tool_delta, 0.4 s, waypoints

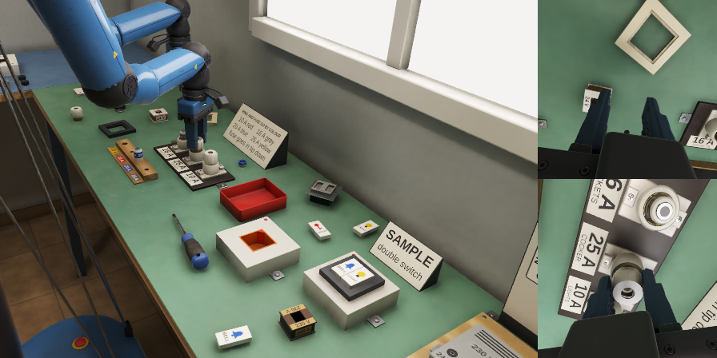R -166 569 1164, 0 100 0, 41 0 91, 34. L -248 513 1442, 0 100 0, 53 0 -85, 38. Base. Camera 635, 2 50 86, 100 -4 0

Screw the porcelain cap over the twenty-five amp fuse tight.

R499500501500500605466 L500500500500500499500 B500500500
